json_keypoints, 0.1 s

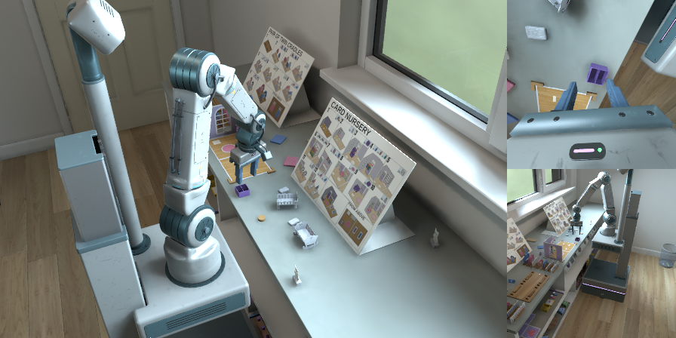R 313 252 789, -7 15 -99, -94 -35 1, 52. Base. Camera -103 -967 1710, 28 77 -57, 93 -37 -5
{"arm": {"points": [320.6, 233.5, 907.7, 346.0, 264.6, 789.1, 279.0, 239.4, 789.7]}, "base": [0.0, 0.0, 0.000]}

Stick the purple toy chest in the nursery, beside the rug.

{"arm": {"points": [311.3, 226.4, 902.7, 340.5, 256.9, 784.9, 270.3, 243.1, 785.6]}, "base": [0.1, 0.0, 0.000]}
